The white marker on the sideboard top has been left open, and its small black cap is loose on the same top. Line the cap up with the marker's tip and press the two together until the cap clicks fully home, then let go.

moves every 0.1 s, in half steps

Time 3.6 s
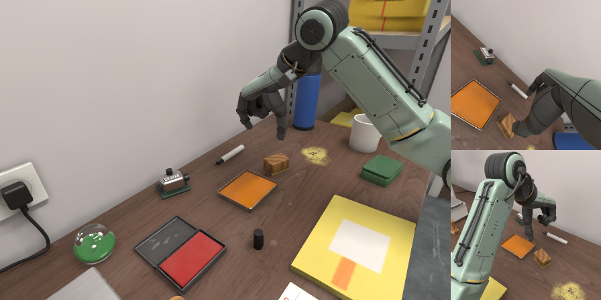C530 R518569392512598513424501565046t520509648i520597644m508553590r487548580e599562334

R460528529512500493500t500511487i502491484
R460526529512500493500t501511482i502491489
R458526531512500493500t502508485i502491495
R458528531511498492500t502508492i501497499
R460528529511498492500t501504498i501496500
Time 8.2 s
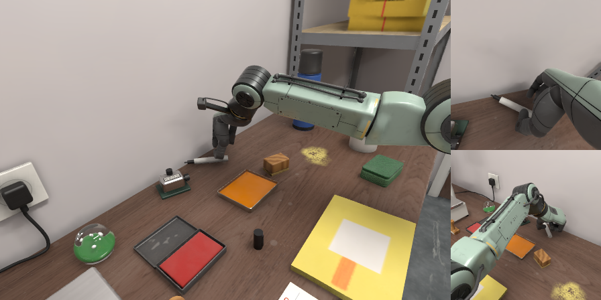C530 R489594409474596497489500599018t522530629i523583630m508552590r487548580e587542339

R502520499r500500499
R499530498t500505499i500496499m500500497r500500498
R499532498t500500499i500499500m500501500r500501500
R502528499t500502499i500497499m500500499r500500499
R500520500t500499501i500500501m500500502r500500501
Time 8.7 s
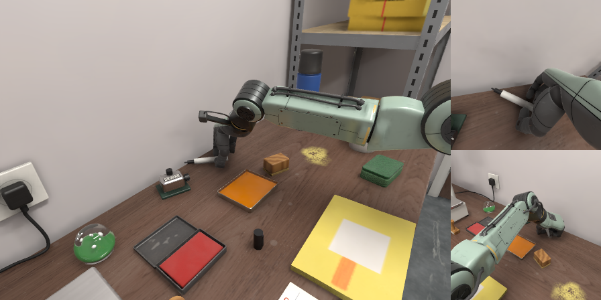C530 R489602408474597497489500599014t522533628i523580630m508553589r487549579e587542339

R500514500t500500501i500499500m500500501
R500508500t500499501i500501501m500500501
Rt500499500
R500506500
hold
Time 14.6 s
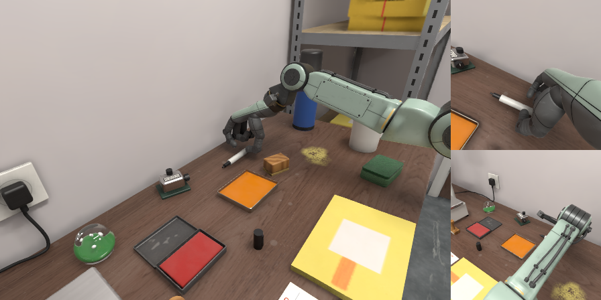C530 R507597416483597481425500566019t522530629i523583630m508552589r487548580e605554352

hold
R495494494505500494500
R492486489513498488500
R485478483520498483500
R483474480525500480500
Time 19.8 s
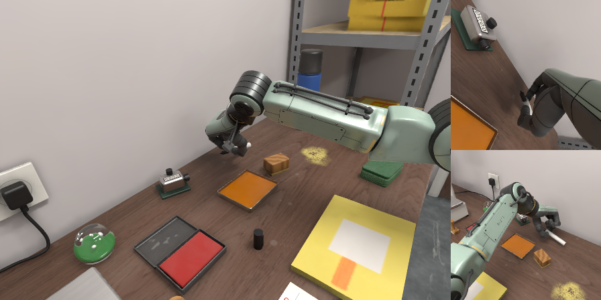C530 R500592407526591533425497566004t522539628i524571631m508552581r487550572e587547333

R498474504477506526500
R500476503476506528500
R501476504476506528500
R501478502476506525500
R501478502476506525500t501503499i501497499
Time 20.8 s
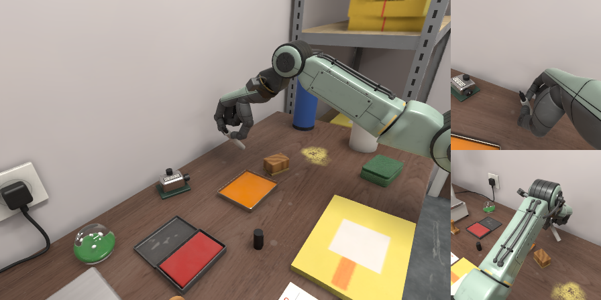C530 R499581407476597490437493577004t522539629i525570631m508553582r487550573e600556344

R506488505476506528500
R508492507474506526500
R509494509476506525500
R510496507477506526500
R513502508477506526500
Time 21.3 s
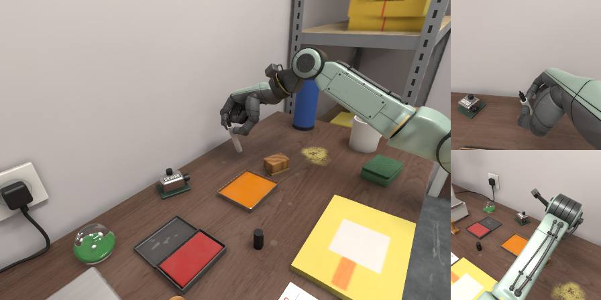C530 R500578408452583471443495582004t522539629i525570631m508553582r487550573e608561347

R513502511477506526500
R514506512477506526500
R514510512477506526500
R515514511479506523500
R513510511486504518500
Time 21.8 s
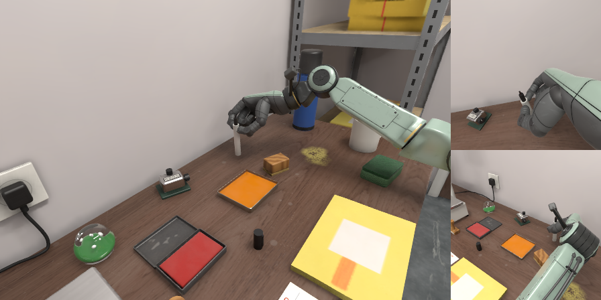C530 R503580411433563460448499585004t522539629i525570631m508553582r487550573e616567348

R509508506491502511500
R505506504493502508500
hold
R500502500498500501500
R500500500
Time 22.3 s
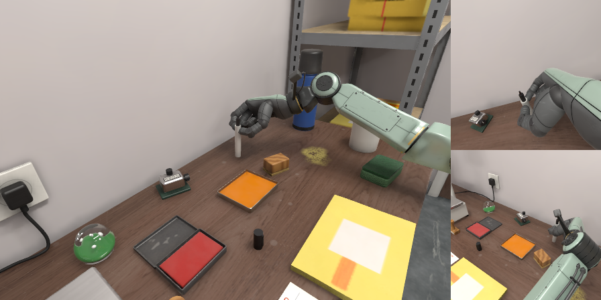C530 R504581411430557458449501586004t522539629i525570631m508553582r487550573e618569348

hold
hold
hold
R500504500502500496500
R500510500502500493500
R500512500
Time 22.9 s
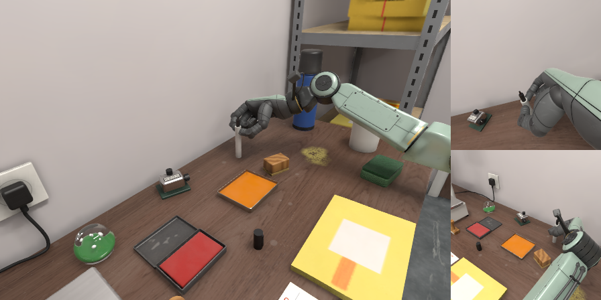C530 R504582411431560458449501586004t522539629i525570631m508553582r487550573e618569348

R500510500
R500506500
R500504500
hold
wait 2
Rt501502501i499499502m500500501
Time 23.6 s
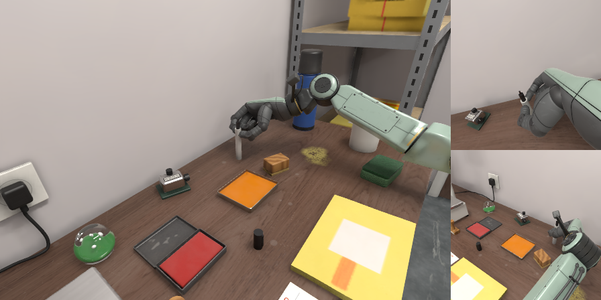C530 R504583411431560459449501586003t522539629i525570631m508553582r487550573e618569348

Rt502495509i497510512m500500502r500500501
Rt498476519i495532519m500500504r500499503
Rt498461518i496547514m500500506r500499505
R500500500t498457509i499540504m500500506r500499506
Rt500473501i500519499
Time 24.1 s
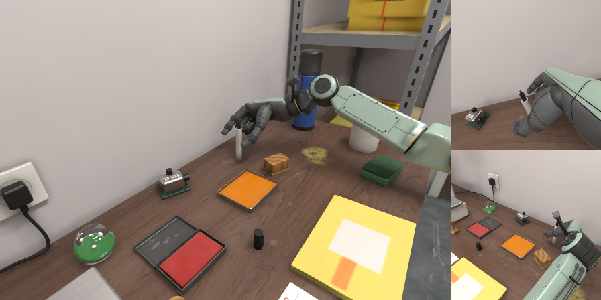C530 R504584411432560458449501586065t521501650i519617650m508552588r487549578e618569348

Rt498488498i500507498
Rt498495498i500503499
hold
Rt500501500i500501500
R508494504t500508501i500496500
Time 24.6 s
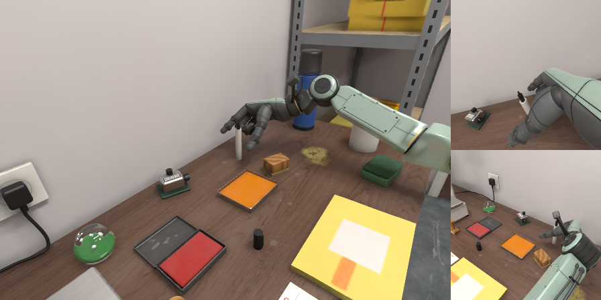C530 R504584411432560459449501586080t520488647i520622650m508553590r487549580e618569348

R520486510t500511501i500493500
R537476520502500499500t500512501i500491500
R552468527t500511500i500491500
R558468502506494495500t500511500i500490500
R558472458514484492500t500511500i500489500
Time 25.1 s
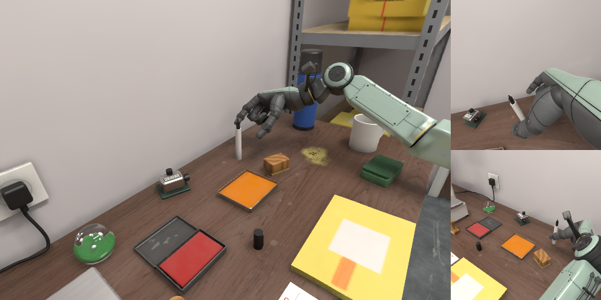C530 R515577415433562459448500585056t520505649i520608650m508553590r487549580e623571350

R551476424519480489500t500511500i500489500
R538482406522478486500t500511500i500489500
R532486398522476486500t500510500i500489500
R530488399522476486500t500509500i500489500
R530488399522476486500t500509500i500490500
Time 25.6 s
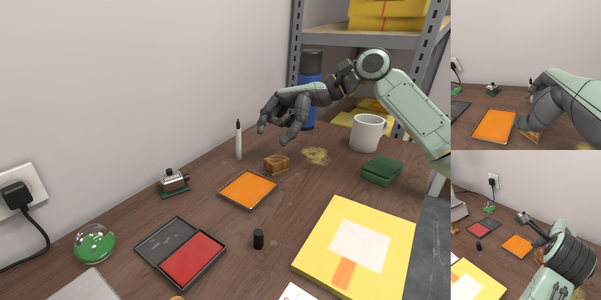C530 R527573391449578463432490573031t520521649i520590650m508553590r487549580e628580338

R532488398522476486500t500508500i500495500
R526488397522476486500t500502500i500496500
R516490399524476485500t500503500
R502494407524474485500t500501500i500497500m500500499
R488498415523474484500t500506499i500494499m500500496r500500497
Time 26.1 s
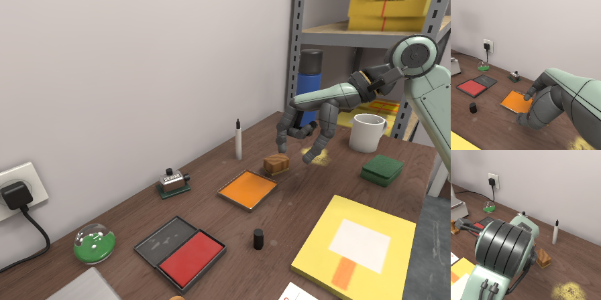C530 R533571364467591474417485554020t520528649i520583650m508553589r487549580e627585327

R471500422523476484500t499500500i500499500m499500500r500499500
R458502429524476485500t499500500i500501500r500500501
R452504434525476487500t500499500m500500502
R448504439525476487500m500500501
R448506439524476485500
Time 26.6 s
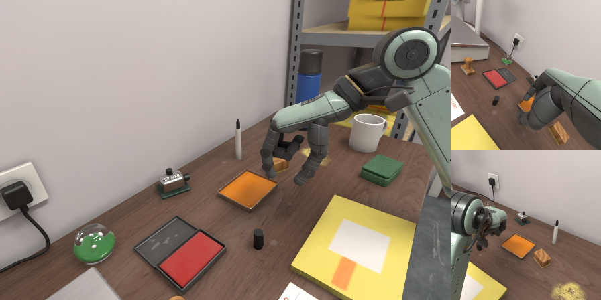C530 R523572346485598491405488530018t519530648i520582650m508552589r487548580e616581320

R447506437522478486500
R449510440523478488500
R452516444525476487500
R464530457522480489500
R481546477517486493500
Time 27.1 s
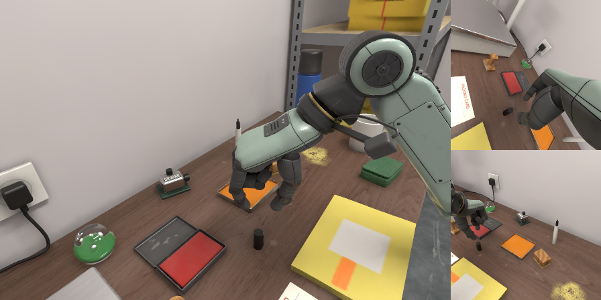C530 R510577331498599511400497508018t519530648i520582650m508552590r487549580e605576311

R494548492509490496500
R499534498506494498500
R501520502504496499500
R500510500
hold
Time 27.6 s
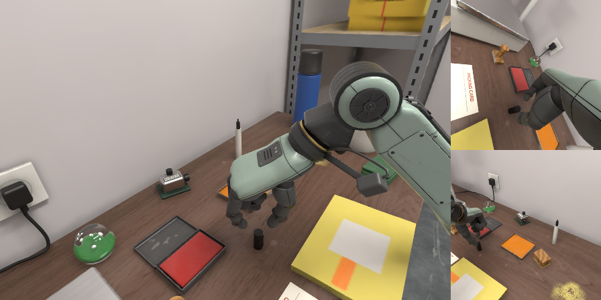C530 R509585331500598518400500502018t519530648i520582650m508552590r487549580e607578309

hold
R501500502t500499500
R503508500t500503500i500497500
R503516500t500502500i500498500
R501524502t500505499i500495499m500500497r500500497
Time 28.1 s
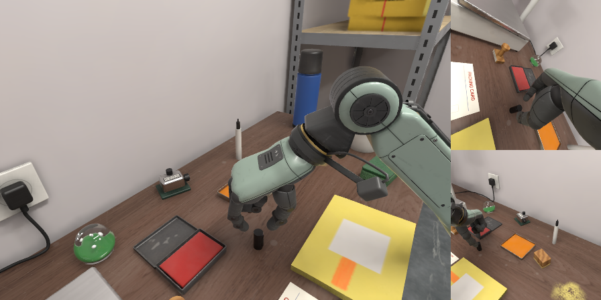C530 R510587331500598518400500502016t519532648i520581650m508552590r487549580e608579309

R501530502t500501500i500498500m500501500r500500499
R501528502i500499500m500500501
R500520500t500503500i500497500m500500499r500500499
R500512500t500501500i500499500m500500501r500500501
R500508500t500501500i500498500m500500501
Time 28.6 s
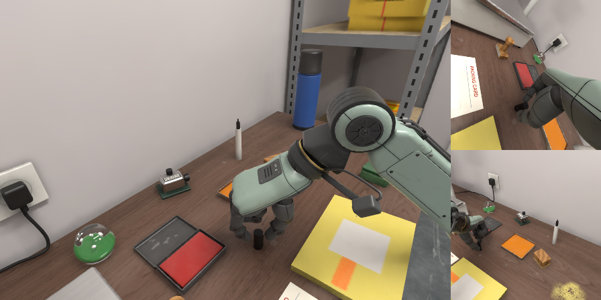C530 R510593331500598518400500502011t520535648i521577650m508552588r487549578e611581308

Rt501504499i501495499m500500498r500500498
Rt500499500i500499500m500500501r500500501
Rt500499501i500502501m500500501r500500501
Ri499504501
Ri500499500
Rt500504500i500495500
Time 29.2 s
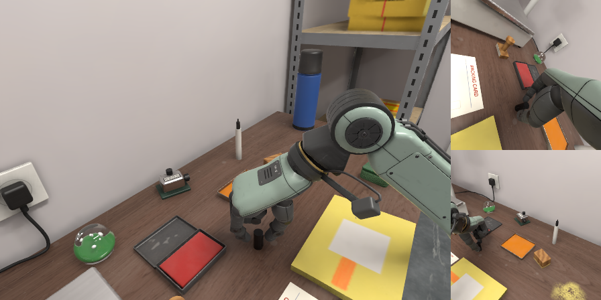C530 R510593331500598518400500502012t520534649i521578650m508552589r487549580e611581308

Rt500506500
Rt500506500i501495500
Rt500505500i501494500
Rt500502499i500497499
Rt500505498i500494498m500500498r500500498
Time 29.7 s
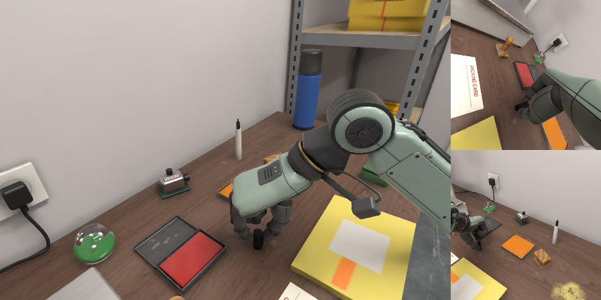C530 R510593331500598518400500502004t520539649i521572651m508552590r487549580e611581308

Rt501509497i501491497m500500496r500500496
R500498500t501511497i502491497
R502484499498502501500i502490497m500500496r500500496
R501466502500506503500m500500496r500500497
R501448512502510506500m500500496r500500497
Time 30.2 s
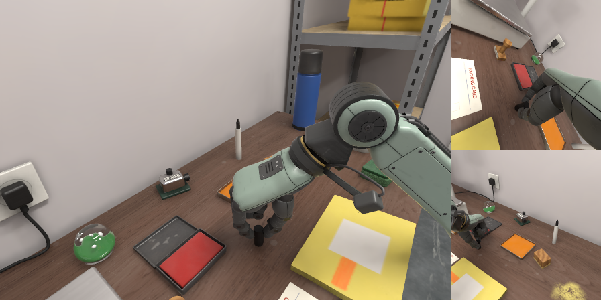C530 R510590331499598517400499504003t520540648i522571650m508553584r487549574e610581308

R500436527503512508500m500500496r500501497
R499440560503516510500
R499454587503518510500m500500496r500501497
R499460600504518512500
R497460601504516512500m500501497r500501497
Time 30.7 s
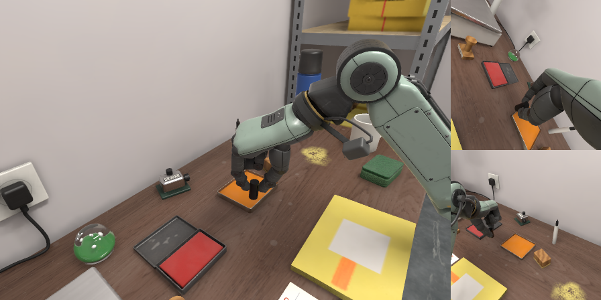C530 R510575349492598521402488519003t520540648i522571650m508553578r487550570e607577315

R497460598504516512500
R497460598505518511500
R497462598505518511500m500501499r500501499
R497462598504518512500
R499460597504518512500
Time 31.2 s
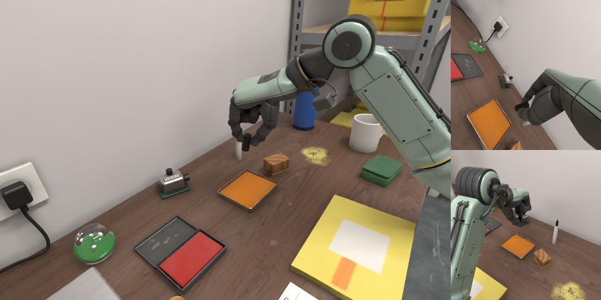C530 R509564377486596525409478534004t520540648i522571650m508554576r487551567e605571327

R499460597504518512500
R497462598504516512500
R496468597504516512500
R497490581504514509500
R499512560505510506500
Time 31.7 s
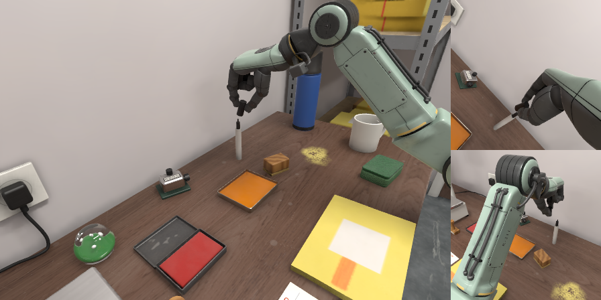C530 R508556404481593530417468547004t520540648i522571650m508555576r487552567e603564338

R498520538
R499518523501502502500
R501510512
R501506504501500502500
hold
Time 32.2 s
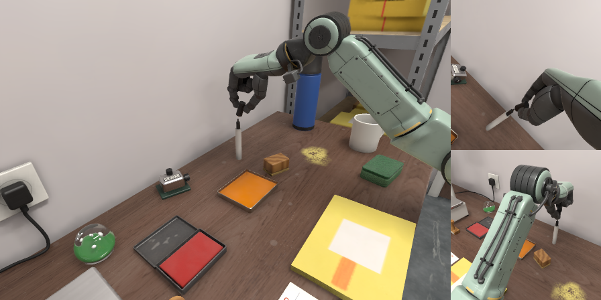C530 R508559410480593532419466548004t520540648i522571650m508555576r487552567e605564340

R499500498t502510497
hold
hold
R499510498504500505500
R499518498506500508500
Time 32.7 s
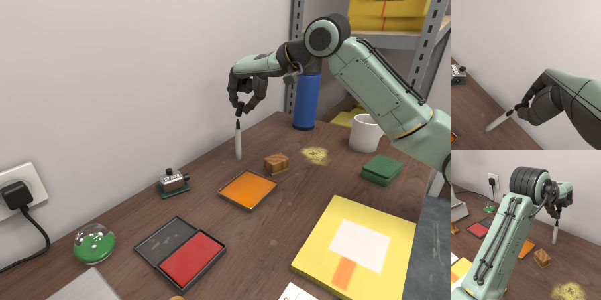C530 R508560410478592533420464548004t521540648i522571650m508555576r487552567e605565339

R500518497
R500514497
R502512499
R500508500
R500504500
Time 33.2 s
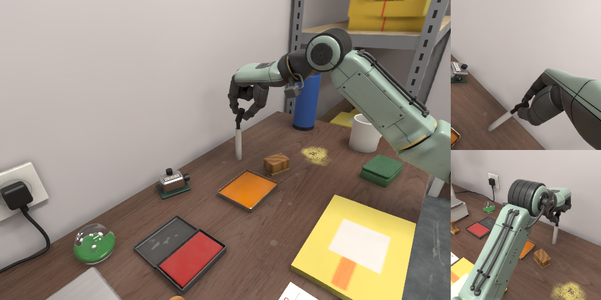C530 R508564410477591535421462547004t521540648i522571650m508555576r487552567e607568337

R500504500
R497504502499500498500
R495502504496500495500
R494502505493500488500
R492502506490500483500
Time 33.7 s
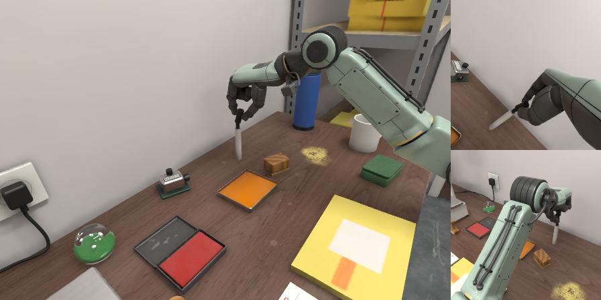C530 R507565410481593532419467548004t521540648i522571650m508555576r487552567e605565339

R489500505489500481500
R489500505486500478500
R491502504486500478500
R492502506489500478500
R495502504491500484500
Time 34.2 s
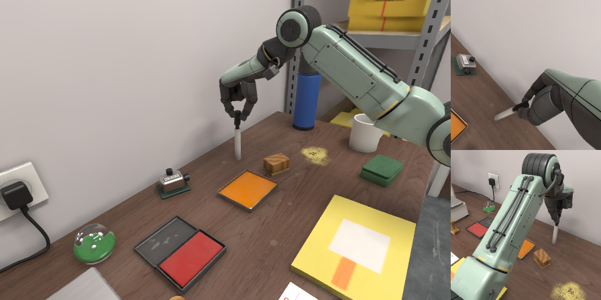C530 R505566411501598521414490551004t521540648i522571650m508555576r487552567e596551344

R498498501494500492500
R500500500
hold
hold
hold
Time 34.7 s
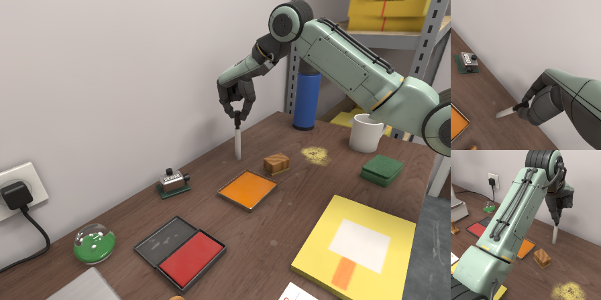C530 R505566411504598518414494551004t521540648i522571650m508555576r487552567e595548345

R501504502t502517495i503482494m500499501r500500501
R501510502t503528489i505472487
R501514502t503532487i505468485
R501514502t504532487i506468485
R502512499m500500499
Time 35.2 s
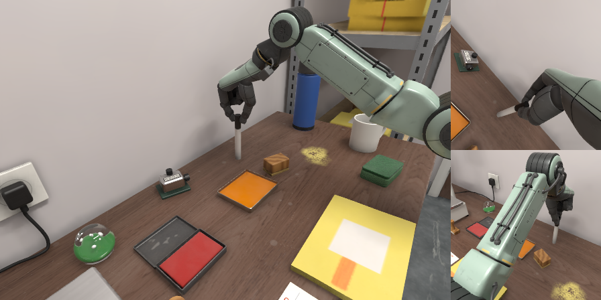C530 R505569412504598518414494551002t520541648i522570650m508554577r487552568e595549345

R502512499r500500499
R500514500
R500518500500500497500
R500522500
R500522500
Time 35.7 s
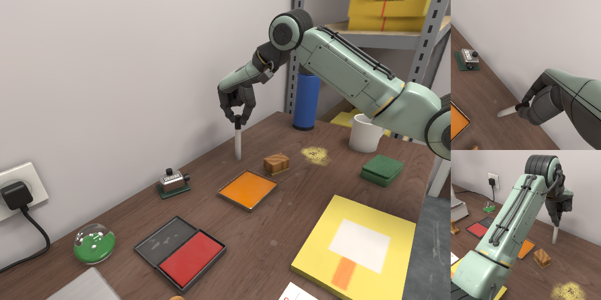C530 R505570412504598519414494551002t520541648i521570650m508554576r487552567e595550345

R500522500
hold
hold
R498502501499504496500t504525490i505474489
R497486502501508494500t503520493i504480492
R493484508505514494500t502516495i503483494
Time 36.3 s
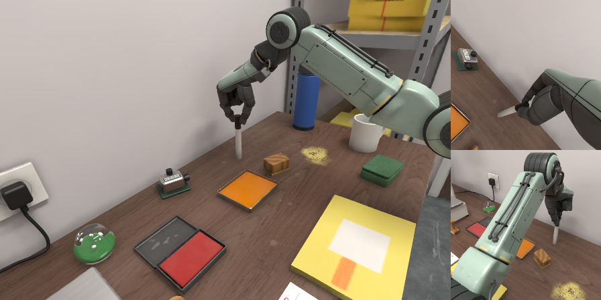C530 R505569412507598519416495553002t521541648i521570650m508554576r487552567e594548345

R492486513507522490500t501514496i502486495m500501500
R493492520509526486500t501512497i501488496
R491502529511528485500t501510497i501490497
R490508527511526487500t501510497i501491497
R490508517510520490500t501509498
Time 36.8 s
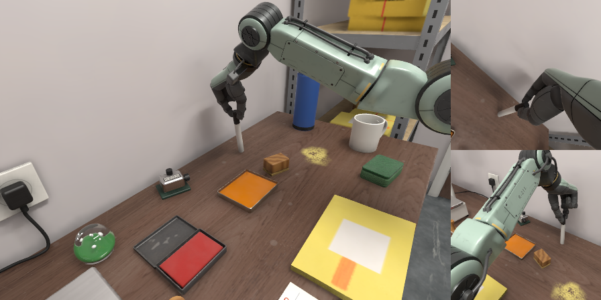C530 R503568418523595523430500572004t520540648i521571650m508554576r487552567e586534344

R491508511509518491500i501491498
R488510501505516496500t501508498i501492498
R476514478495510506500
R465522461487506517500
R458532459480502524500
